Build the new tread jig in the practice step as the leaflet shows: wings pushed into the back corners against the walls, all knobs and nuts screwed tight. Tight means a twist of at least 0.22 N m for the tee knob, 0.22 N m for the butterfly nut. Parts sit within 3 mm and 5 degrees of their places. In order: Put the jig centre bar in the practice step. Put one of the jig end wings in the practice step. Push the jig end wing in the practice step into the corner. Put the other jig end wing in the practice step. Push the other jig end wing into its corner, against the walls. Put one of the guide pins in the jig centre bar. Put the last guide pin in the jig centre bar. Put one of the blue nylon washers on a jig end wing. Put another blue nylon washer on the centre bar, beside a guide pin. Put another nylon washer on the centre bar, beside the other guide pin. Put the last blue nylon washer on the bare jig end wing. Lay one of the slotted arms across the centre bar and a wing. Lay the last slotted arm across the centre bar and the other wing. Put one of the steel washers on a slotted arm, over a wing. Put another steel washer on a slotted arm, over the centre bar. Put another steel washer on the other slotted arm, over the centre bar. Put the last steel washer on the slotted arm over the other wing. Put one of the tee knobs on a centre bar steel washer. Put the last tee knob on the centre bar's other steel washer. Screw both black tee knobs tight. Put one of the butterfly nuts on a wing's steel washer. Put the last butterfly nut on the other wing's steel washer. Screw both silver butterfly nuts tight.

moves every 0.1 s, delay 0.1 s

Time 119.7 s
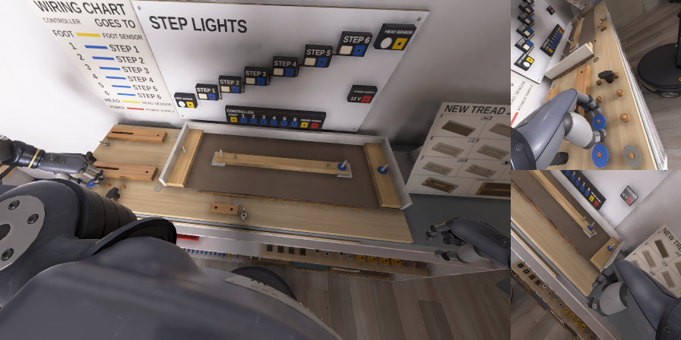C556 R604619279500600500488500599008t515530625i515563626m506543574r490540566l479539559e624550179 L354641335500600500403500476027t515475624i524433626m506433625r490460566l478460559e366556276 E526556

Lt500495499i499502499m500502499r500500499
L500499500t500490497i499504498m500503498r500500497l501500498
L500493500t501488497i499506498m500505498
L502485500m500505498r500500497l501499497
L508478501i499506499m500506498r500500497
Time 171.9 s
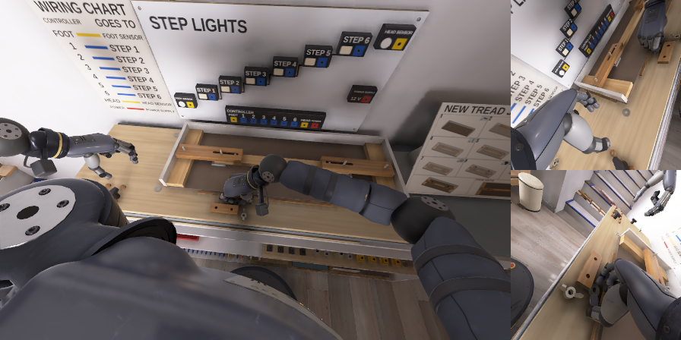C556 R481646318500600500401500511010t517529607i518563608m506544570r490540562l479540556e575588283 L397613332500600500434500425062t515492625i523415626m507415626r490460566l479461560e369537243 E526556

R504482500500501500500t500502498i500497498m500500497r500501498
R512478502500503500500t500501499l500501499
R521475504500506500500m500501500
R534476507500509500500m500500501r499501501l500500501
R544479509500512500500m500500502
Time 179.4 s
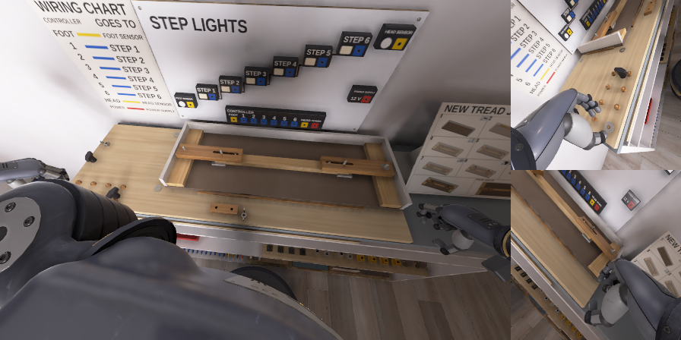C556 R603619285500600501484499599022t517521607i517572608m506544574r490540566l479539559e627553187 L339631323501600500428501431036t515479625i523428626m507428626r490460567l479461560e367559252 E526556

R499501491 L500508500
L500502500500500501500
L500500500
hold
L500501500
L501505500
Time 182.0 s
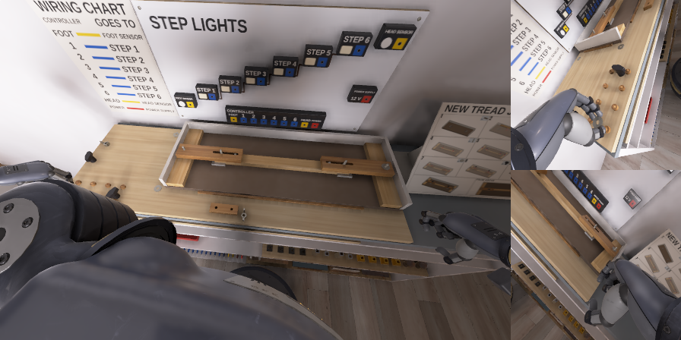C556 R603619282500600500484500599022t517521607i517572608m506544574r490540566l479539559e625551183 L342632324500600500428500430017t516470624i524439625m506437626r490460561l479460555e367559251 E526556

L547480516r500499497l500500498
L550486516
L552490515
L553492514t499488496r500499499l500499499
L553494513
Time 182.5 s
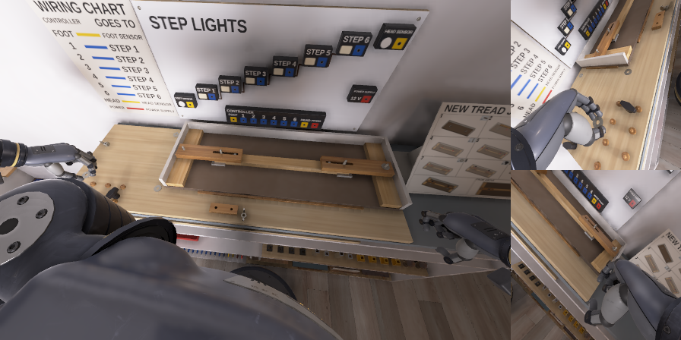C556 R603619282500600500484500599022t517521607i517572608m506544574r490540566l479539559e625551183 L367623332499600500428500430017t516470625i523439625m506437626r490459557l479460552e367551246 E526556

L553496512
L554498511r499499499l500499499
L554499510
L554499509
L554499508
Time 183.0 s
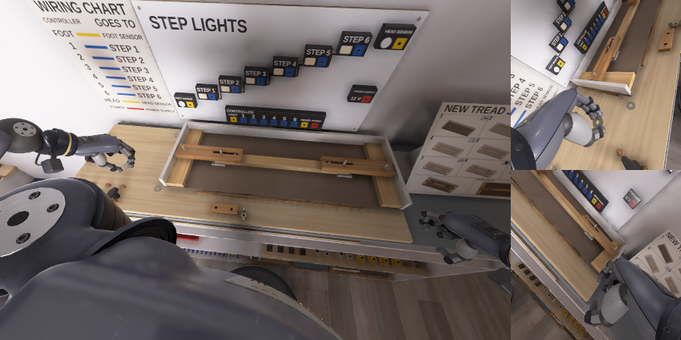C556 R603619282500600500484500599022t517521607i517572608m506544574r490540566l479539559e625551183 L396621339500600500428500430017t515470624i523439625m506437626r490458556l478458551e366544251 E526556

L554500507
L554500507
L554500506
L555500505
L555500505
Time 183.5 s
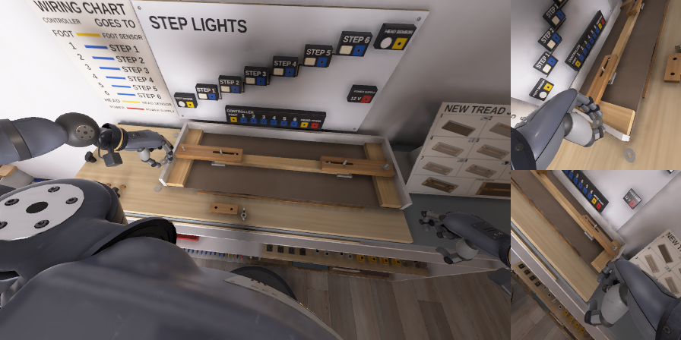C556 R603619282500600500484500599022t517521607i517572608m506544574r490540566l479539559e625551183 L425621343500600500428500431017t515470624i523439625m506437626r490458556l478458551e366537269 E526556

L555499505
L554499504
L554500503
L554500503500500500500
L555499502
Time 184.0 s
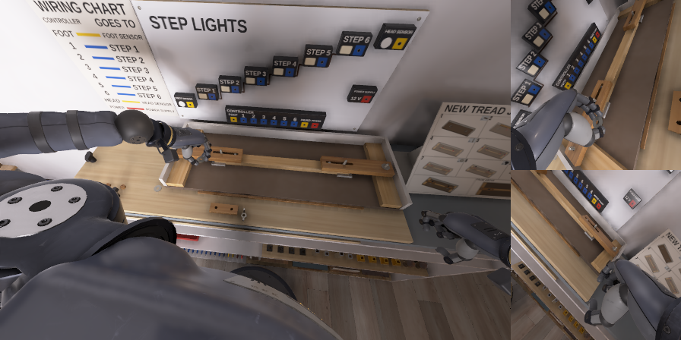C556 R603619282500600500484500599022t517521607i517572608m506544574r490540566l479539559e625551183 L455621345500600500428500431017t515470624i523439625m506437626r490458556l478458551e370546292 E526556

L555499502
L555500502e536519552
L554500501
L554499501
L555500501
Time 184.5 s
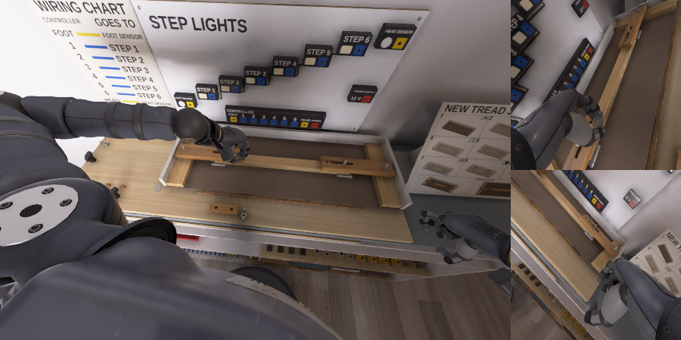C556 R603619282500600500484500599022t517521607i517572608m506544574r490540566l479539559e625551183 L484620346500600500428500431017t515470624i523439625m506437626r490458556l478458551e388557320 E526556

L555500500
L554500500
L555500500e555510526
L555500500e556506522
R500500500 L554500501
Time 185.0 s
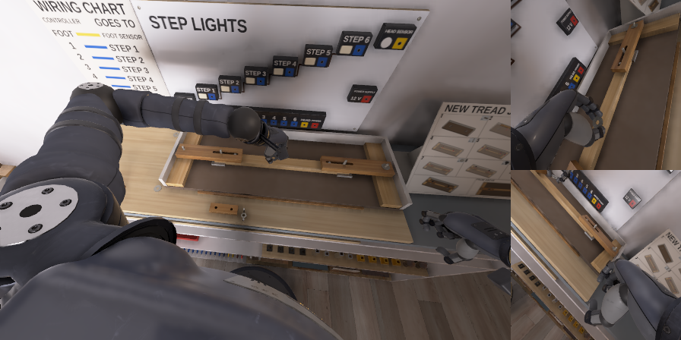C556 R603619282501600500484500599022t517521607i517572608m506544574r490540566l479539559e625551183 L514621346500600500428500431017t515470624i523439625m506437626r490458556l478458551e416565339 E526556

L554499501
L555499501
L555500501
L554500501e553501500
L553500501e551499497
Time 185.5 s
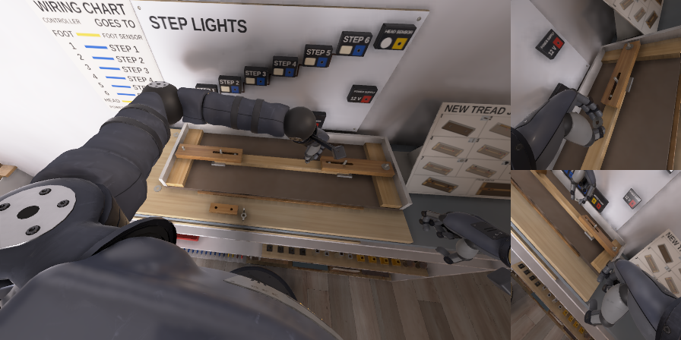C556 R603619282500600500484500599022t517521607i517572608m506544574r490540566l479539559e625551183 L544621347499600500428499431017t515470624i523439625m506437626r490458556l478458551e446569345 E526556

L551500502t499488497m500508496r500499499e548499494
L542502502
L533502502
L522505502
L513506502
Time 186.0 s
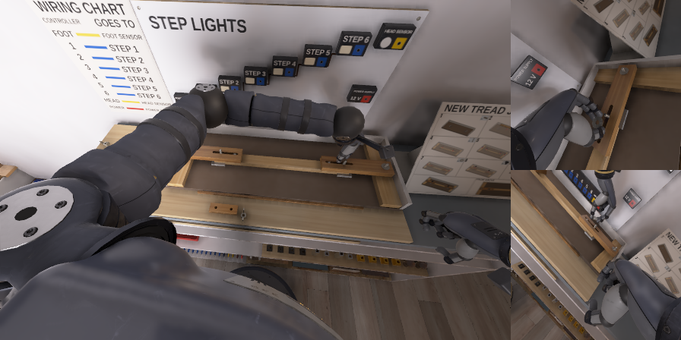C556 R603619282500600500484500599022t517521607i517572608m506544574r490540566l479539559e625551183 L569621348499600500428499431017t514470624i523439625m506437625r490457556l478458551e470569341 E526556

L505505501
hold
hold
hold
L500501498
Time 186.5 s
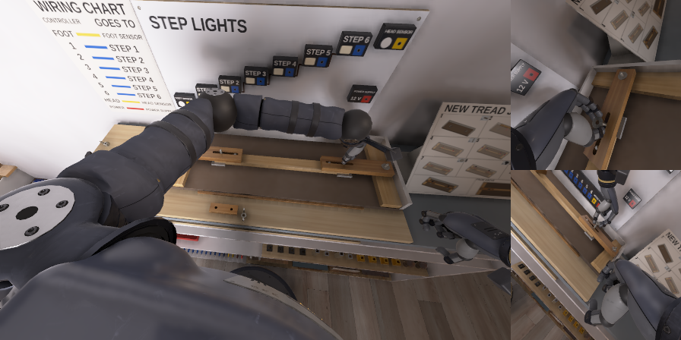C556 R603619282500600500484500599022t517521607i517572608m506544574r490540566l479539559e625551183 L572623348500600500428500431017t514470624i523439625m506437625r490457556l478458551e474570340 E526556

L501503497
L501504497
L500504499
L500504500
L500503501
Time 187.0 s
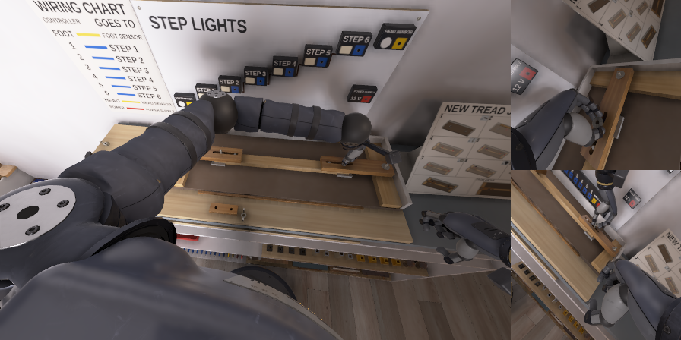C556 R603619282500600500484500599022t517521607i517572608m506544574r490540566l479539559e625551183 L573625347500600500428500431017t514470624i523439625m506437625r490457556l478458551e474571340 E526556

hold
hold
hold
L499502499
L499504499
L500504500
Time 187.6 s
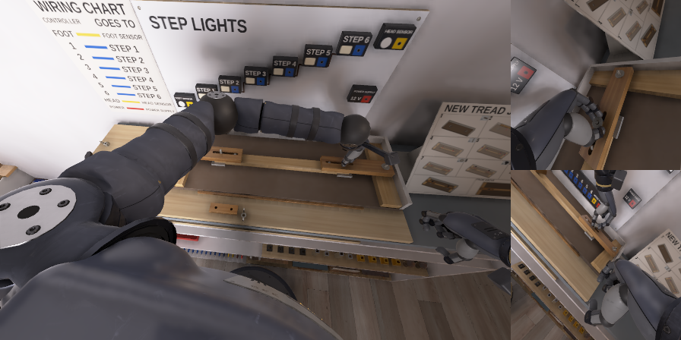C556 R603619282500600500484500599022t517521607i517572608m506544574r490540566l479539559e625551183 L573626347500600500428500431017t514470624i523439625m506437625r490457556l478458551e474571340 E526556

L500503500t501491498m500506498
Lt500497500i500501500m500502500
Lt500501500i500499500m500499500
Lt500502500i500498500m500498500
Lt500503500i500496500m500497500
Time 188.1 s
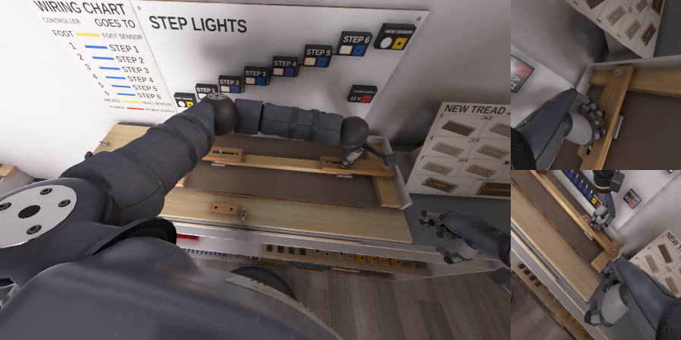C556 R603619282500600500484500599022t517521607i517572608m506544574r490540566l479539559e625551183 L573627347500600500428500431020t514471625i524438625m506435626r490457556l478458551e474572339 E526556

Lt500504500i500495500m500496500
Lt500508500i500491500m500493500r500502504l500502504
Lt501508499l500501503
Lt501504500r500502507l501502506
Ll501500503
